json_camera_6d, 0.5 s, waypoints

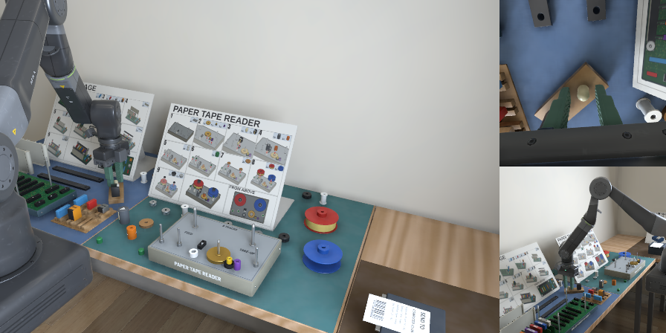R -427 45 1282, -3 90 43, 42 -37 83, 31. Base. Camera 1389, 4 -90 -43
{"arm": {"position": [-0.427, 0.045, 1.282], "rotation": [-0.908, -0.206, 0.364, 0.417, -0.375, 0.828], "gripper": 0.031}, "base": [0.000, 0.000, 0.000]}

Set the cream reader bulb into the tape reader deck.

{"arm": {"position": [-0.427, 0.050, 1.285], "rotation": [-0.908, -0.210, 0.362, 0.417, -0.380, 0.826], "gripper": 0.019}, "base": [0.000, 0.000, 0.000]}
